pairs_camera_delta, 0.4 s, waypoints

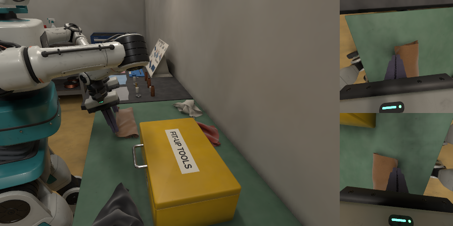R -246 71 881, 22 83 51, -94 31 -10, 2. L -290 -19 1051, 22 83 51, 95 -31 10, 2. Base. Camera 511, 3 -89 -46

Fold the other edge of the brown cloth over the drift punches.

R: position x=+0 y=+1 z=+1 rotation rx=-0.4 ry=+0.0 rz=-0.1 grip=+2 | L: position x=+0 y=+1 z=+0 grip=-2 | base forward=+0 left=+0 turn_left=+0.0
